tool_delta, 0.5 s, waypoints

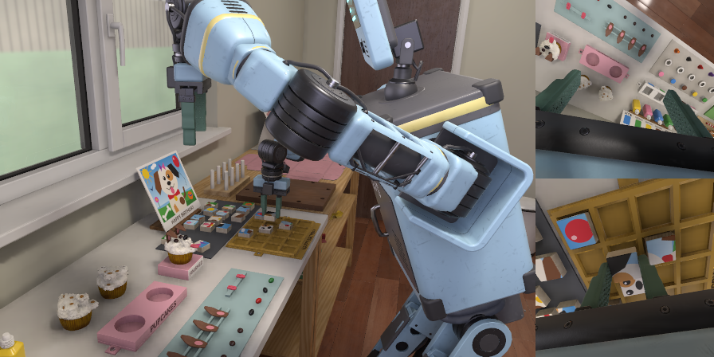R 23 557 1401, 0 100 1, 95 0 -32, 36. L -128 168 816, 0 100 0, -1 0 -100, 110. Base. Camera 605, 1 30 95, 100 -2 0

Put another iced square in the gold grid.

R500500516500500499498 L500500500
